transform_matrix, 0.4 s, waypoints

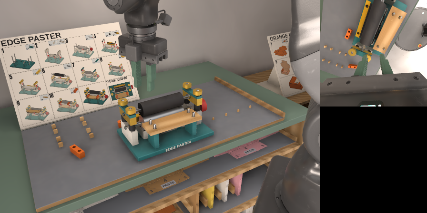R 491 -75 1023, 5 -3 -100, -100 8 -5, 30. Base. Camera 122 483 1319, 44 -76 -48, -87 -49 -4
matrix: -0.082 -0.996 0.045 0.491 -0.996 0.081 -0.030 -0.075 0.026 -0.047 -0.999 1.023; gripper: 0.030
base: 0.000 0.000 0.000

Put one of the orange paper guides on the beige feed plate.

matrix: 0.431 -0.902 0.031 0.549 -0.902 -0.432 -0.020 -0.030 0.031 -0.019 -0.999 1.008
